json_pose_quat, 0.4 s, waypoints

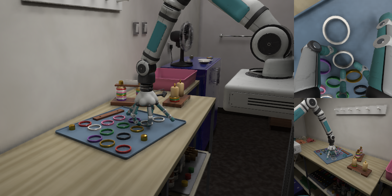R 544 -49 17, 0 -1 -100, -7 100 -1, 62, tips 0 -39 141, 113 -36 129, 23 31 141, -23 32 141, -113 -36 129. Base. Camera 36 965 443, 43 -86 -27, -89 -45 0
{"arm": {"position": [0.544, -0.049, 0.017], "rotation": [0.001, 0.036, -0.999, 0.004], "gripper": 0.062, "thumb": [0.000, -0.039, 0.141], "index": [0.113, -0.036, 0.129], "middle": [0.023, 0.031, 0.141], "ring": [-0.023, 0.032, 0.141], "little": [-0.113, -0.036, 0.129]}, "base": [0.000, 0.000, 0.000]}

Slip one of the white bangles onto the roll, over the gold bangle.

{"arm": {"position": [0.544, -0.049, 0.009], "middle": [0.023, 0.031, 0.140], "ring": [-0.023, 0.031, 0.140], "little": [-0.113, -0.036, 0.130]}}
